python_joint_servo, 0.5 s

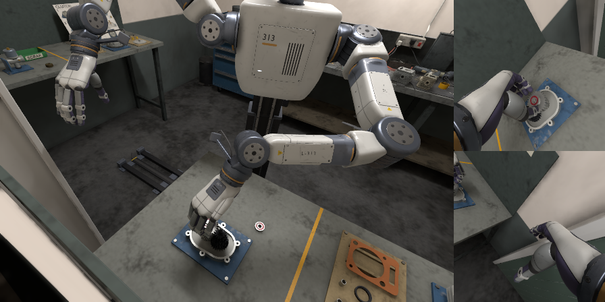R joints 9 138 -44 122 -34 11 156, 389 -489 271, 0 0 -100, 100 0 0, 96, tips 15 -12 123, 21 106 124, 4 106 125, -13 107 122, -28 104 102. L joints 68 9 -85 87 45 -62 43, 549 -125 107, 0 0 -100, -77 64 0, 35, tips 15 -22 124, 21 -72 125, 4 -72 125, -12 -72 122, -28 -74 110. Torso joints 780. Base. Camera 843 -54 607, -74 -9 -66, -18 98 7
right.servo_j([0.165, 2.412, -0.764, 2.136, -0.586, 0.193, 2.720])
right.gripper.move(0.096)
right.move_thumb(0.015, -0.012, 0.123)
right.move_index(0.021, 0.106, 0.124)
right.move_middle(0.004, 0.106, 0.125)
right.move_ring(-0.013, 0.107, 0.122)
right.move_little(-0.028, 0.104, 0.102)
left.servo_j([1.196, 0.162, -1.481, 1.517, 0.778, -1.074, 0.752])
left.gripper.move(0.035)
left.move_thumb(0.015, -0.022, 0.124)
left.move_index(0.021, -0.072, 0.125)
left.move_middle(0.004, -0.072, 0.125)
left.move_ring(-0.012, -0.072, 0.122)
left.move_little(-0.028, -0.074, 0.110)
torso.move(0.780)
base.move(0.000, 0.000, 0.000)

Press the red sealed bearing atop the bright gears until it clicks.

left.servo_j([1.170, 0.163, -1.492, 1.503, 0.753, -1.050, 0.752])
left.gripper.move(0.034)
left.move_thumb(0.015, -0.025, 0.124)
left.move_index(0.021, -0.070, 0.125)
left.move_middle(0.004, -0.069, 0.125)
left.move_ring(-0.012, -0.070, 0.122)
left.move_little(-0.028, -0.072, 0.110)
